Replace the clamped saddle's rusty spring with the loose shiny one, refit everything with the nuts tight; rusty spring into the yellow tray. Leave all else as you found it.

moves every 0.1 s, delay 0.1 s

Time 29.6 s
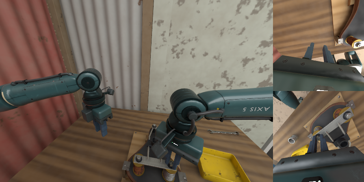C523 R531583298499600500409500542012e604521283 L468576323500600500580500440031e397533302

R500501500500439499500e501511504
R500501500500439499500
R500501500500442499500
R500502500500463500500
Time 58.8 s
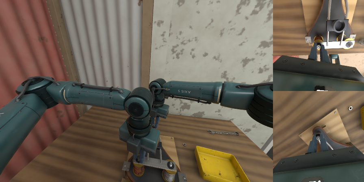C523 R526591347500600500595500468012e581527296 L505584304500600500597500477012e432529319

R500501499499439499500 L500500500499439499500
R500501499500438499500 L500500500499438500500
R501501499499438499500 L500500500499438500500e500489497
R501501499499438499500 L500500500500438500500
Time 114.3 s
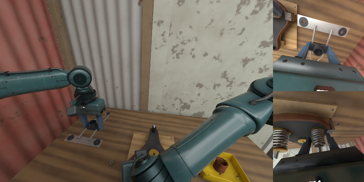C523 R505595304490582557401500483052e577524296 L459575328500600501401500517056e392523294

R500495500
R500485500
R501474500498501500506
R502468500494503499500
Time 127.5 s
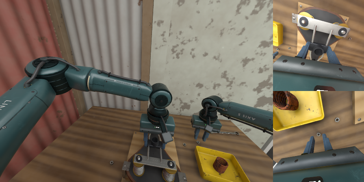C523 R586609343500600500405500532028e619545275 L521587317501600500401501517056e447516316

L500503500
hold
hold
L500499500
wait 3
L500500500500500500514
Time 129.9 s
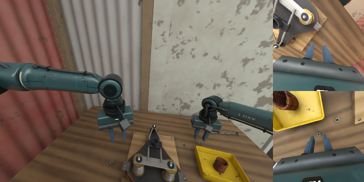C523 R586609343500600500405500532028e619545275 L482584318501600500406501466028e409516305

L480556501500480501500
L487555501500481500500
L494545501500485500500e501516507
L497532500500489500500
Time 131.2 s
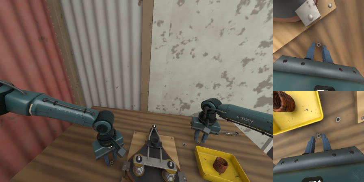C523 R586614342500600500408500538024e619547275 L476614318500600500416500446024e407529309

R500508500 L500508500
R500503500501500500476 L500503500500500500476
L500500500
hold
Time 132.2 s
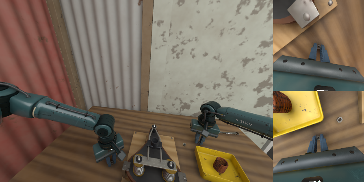C523 R586615342500600501407500538012e619548275 L476616318500600500416500446012e407530309

R491452501500484500500 L502455498500491500500e497478490
R482447501500481500500 L505447497500488500500e498475489
R472448502499480500500 L508444495500487500500e500474489
R461457503499479500500 L514445493500487500500e508472492
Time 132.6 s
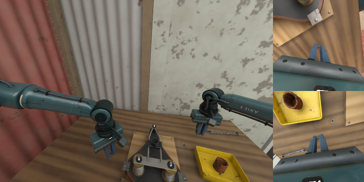C523 R581594343500600501401500514012e616538277 L477595317500600501425500434012e406519304

R452467504500480500500 L521450490499487500500
R445480505500480500500 L533462485499487500500
R440488505500479500500 L542475480500487500500
R439496505500479500500 L548491477500487500500
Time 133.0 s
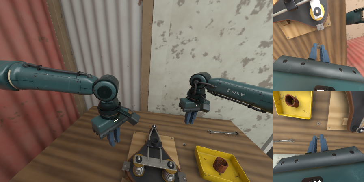C523 R560581344500600500401500485012e605533287 L488576312500600500439500421012e417508304

R439500505500480500500 L547502478500488500500e549482509
R440504505500480500500 L534511484500491500500e538490507
R444507505500481500500 L520515491500494499500e523497505
R458510503501485500500 L507512497
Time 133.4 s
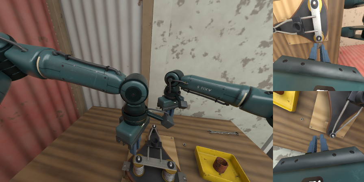C523 R538582346500600500408500460012e592533294 L503576305499600501450500413012e431503307

R474513502501490500500 L502505499
R489510501500495501500
hold
hold
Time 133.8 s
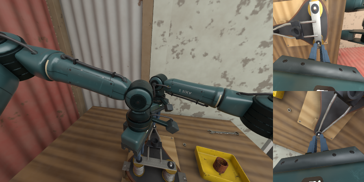C523 R526586347500600500416500445012e583535298 L505579303500600500452500412012e433503308

hold
R500501500500499500500 L500501500500498500500
R500503501500496499500 L500503501500494500500
R500505501500496499500 L500505501500494500500
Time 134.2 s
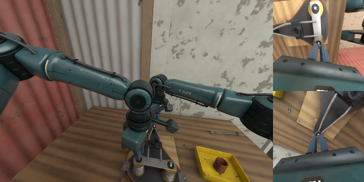C523 R526586347500600500417500444012e583536298 L505580304500600500456500410012e433503308

R500505500 L500505500
R500505500 L500505500500499500500
R500505500 L500505500
R500505500 L500505500
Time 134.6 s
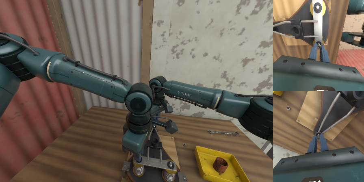C523 R526589347500600500418500442012e582537298 L505582304500600500458500409012e434504308

R500505500 L500505500
R500504500 L500505500
R500505500 L500505500
R500506500 L500504500
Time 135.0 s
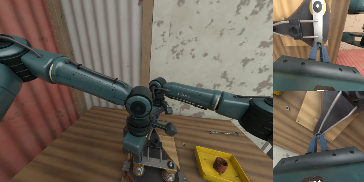C523 R526590347500600500418500442012e583537298 L505584304500600500458500409012e434505309

R500500500 L500500500
hold
hold
hold
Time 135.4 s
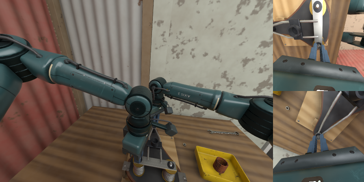C523 R526589347500600500418500442012e583537298 L505583304500600500458500409012e434504309

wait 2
R500500500500513500500 L500500500500514500500
R500500500500528500500 L500500500500529500500
R500500500501543500500 L500500500500543500500
R500500500501553501500 L500500500500552501500e498513507
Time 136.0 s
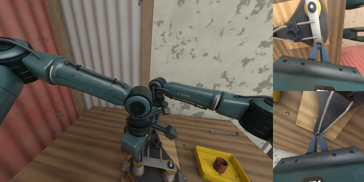C523 R526589347500600500409500458012e583537298 L505584304500600500442500419012e434506310

R500500500501557501500 L500500500500557501500
R500500500500558501500 L500500500500558501500
R500500500500559501500 L500500500499559501500e498514507
R500500500501559501500 L500500500499559501500
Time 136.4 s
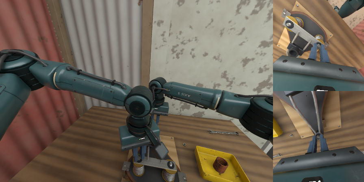C523 R526589347500600500410500544012e583536298 L505583304500600500400500493012e432514313

R500500500501559501500 L500500500500559501500e499512506
R500500500501558501500 L500500500500559500500
R500500500500559501500 L500500500500559500500e499511504
R500500500500559501500e499492499 L500500500500559500500
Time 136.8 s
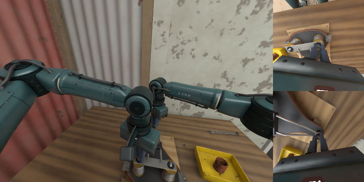C523 R525590347500600500472500596012e583535297 L505584304500600500429500570012e432519316

R500500500501558500500 L500500500500559501500
R500500500501558500500 L500500500500559501500
R500500500500558501500 L500500500500558500500e500509503
R500500500500559501500 L500500501500559500500
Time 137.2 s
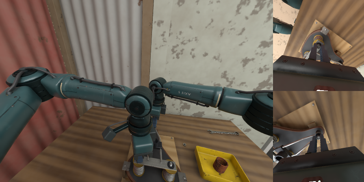C523 R526590347500600500543500590012e582532297 L505584304500600500494500600012e432523317

R500500500501559500500 L500500501500559500500
R500500500501558500500 L500500501500558500500
R500500500500559501500 L500500501500559500500e500508502
R500499500500558501500 L500500501500558500500
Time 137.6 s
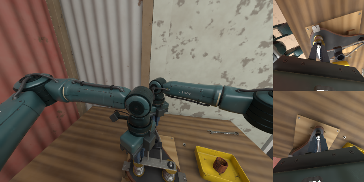C523 R526590347500600501598500518012e582530297 L505584304500600500577500564012e432529319

R500499500500558501500 L500500501500559500500
R500499500501559501500 L500500501500559500500e500509502
R500499500501559500500 L500500501500558500500
R500499500500559501500 L500500501501559500500
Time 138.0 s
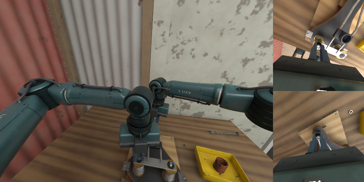C523 R526590347500600500585500448012e582529296 L505584304500600500600500496012e432531319

R500499500500558501500 L500500501501559500500e500508502
R500499501500558501500 L500500501500559500500
R500499501501558500500 L500500501500558500500e501506501
R500499501501555501500 L501500501500555500500
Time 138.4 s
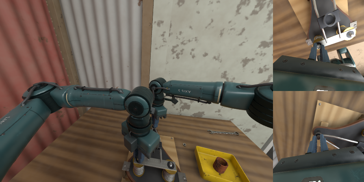C523 R526590347500600500508500400012e581526296 L505584304500600500555500417012e433536320

R500499501501536501500 L501500501500535500500
L501500501500514500500
hold
R500499501500500500500
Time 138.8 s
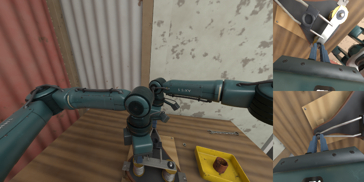C523 R526590347500600500466500406012e580525296 L505584304500600500516500401012e433537321

hold
hold
L500500500
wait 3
R500500500500498500513 L500500501500499500513
R500502500500493500500 L500500501500494500500
R501502500500474500500 L500500501501474500500
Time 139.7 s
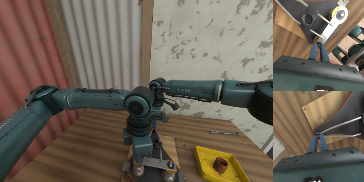C523 R526590347500600500468500405017e580525296 L505584304500600500518500402012e433537321

R501502500500453499500 L500500501501453500500
R500501500500442499500 L500500501500441500500
R500501500499440499500 L500500501500439499500e497491498
R500500500499440499500 L500500500500439500500
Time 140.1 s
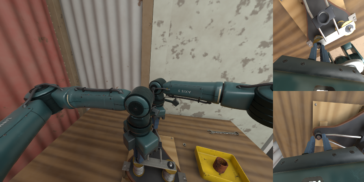C523 R526590347500600500533500405025e581528296 L505584304500600500574500433020e432535320

R500500500500440499500 L500500500501440500500
R500501500500439500500 L500500500500439500500e500490498
R500500500499439500500 L500500500500439500500
R500500500499440499500 L500500499500439500500
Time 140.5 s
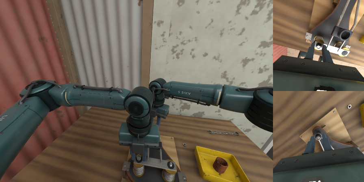C523 R526591347500600500588500453025e582530297 L505584304500600500600500502025e432532319

R500500500500440499500 L500500500500439500500e500489497
R500500500500439499500 L500500500500440500500
R500500500500439500500 L500500500500440500500
R500500500499439500500 L500500500500439500500
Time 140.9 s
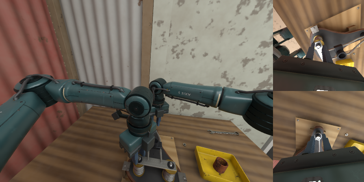C523 R526590347500600500588500547025e582533297 L505584304500600500555500584025e432527318

R500501500499440499500 L500500500500440499500e499488496
R500500500500440499500 L500500500500440499500
R500500500500439500500 L500500500500439500500
R500500500499440500500 L500500500500440500500e501488496
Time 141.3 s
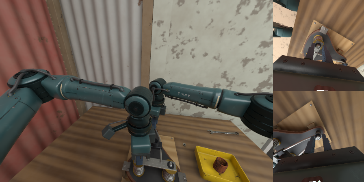C523 R526590347500600500522500598025e583535297 L505584304500600500472500596025e432522317

R500500500499440499500 L501500500500439500500
R500500500500440499500 L500500499500440500500
R500500500500439500500 L500500500500439500500e501486495
R500500500500440500500 L500499500500440499500
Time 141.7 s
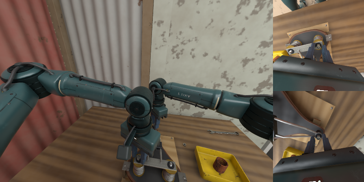C523 R526590347500600500449500586025e583536298 L505584304500600500414500551025e432519316

R500500500500440499500 L500500500500440499500
R500501500499439499500 L500500500500440500500e502486494
R500501500499443499475 L500500500500443500475
R500500500500462500500 L500500500500461500500
